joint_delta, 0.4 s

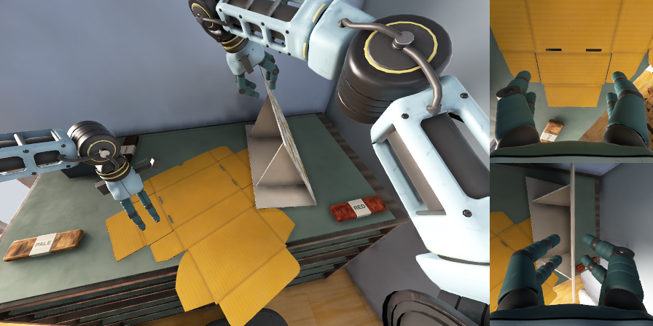R joints 115 4 -110 46 -92 104 -52, 619 -164 1112, 19 -51 -84, -11 -86 50, 30, tips 19 -23 131, 19 23 131, -19 23 131, -19 -23 131. L joints 114 46 -127 107 -79 68 -102, 460 205 892, 0 0 -100, -91 -41 0, 112, tips 19 66 131, 19 -66 131, -19 -66 131, -19 66 131. Torso joints 665. Base. Head -12 48. Camera 132 -14 1364, 65 -14 -74, -21 -98 0

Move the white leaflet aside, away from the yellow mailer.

R493520495529494485513496t500503499i500497499m500496499r500503499 L500499500499501500499500 B500500500
